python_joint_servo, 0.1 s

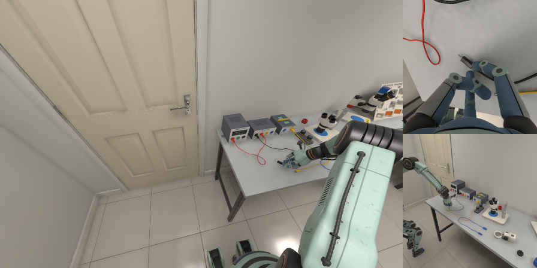R joints 55 55 78 47 55 53, 402 -417 787, 37 31 -87, -67 -57 -49, 20, tips 0 28 100, 12 7 146, -12 7 147. Torso joints 247. Base. Camera 54 192 1498, 70 -16 -70, -22 -98 0
arm.servo_j([0.956, 0.965, 1.360, 0.813, 0.958, 0.921])
arm.gripper.move(0.020)
arm.move_thumb(0.000, 0.028, 0.100)
arm.move_index(0.012, 0.007, 0.146)
arm.move_middle(-0.012, 0.007, 0.147)
torso.move(0.247)
base.move(0.000, 0.000, 0.000)

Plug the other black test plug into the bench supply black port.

arm.servo_j([0.955, 0.972, 1.359, 0.817, 0.953, 0.916])
arm.move_thumb(0.000, 0.027, 0.099)
arm.move_index(0.011, 0.006, 0.147)
arm.move_middle(-0.012, 0.006, 0.146)
